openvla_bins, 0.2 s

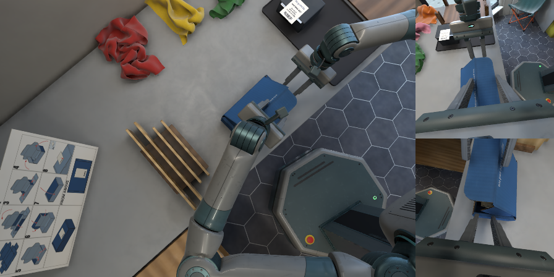R 277 -164 1048, -32 38 87, -68 -73 7, 36. L 206 -82 948, 43 -32 85, 69 72 -7, 64. Base. Camera 1858, 0 -10 -99

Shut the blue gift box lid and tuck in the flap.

128 128 128 128 128 128 72 128 129 137 148 110 131 119 128 128 128
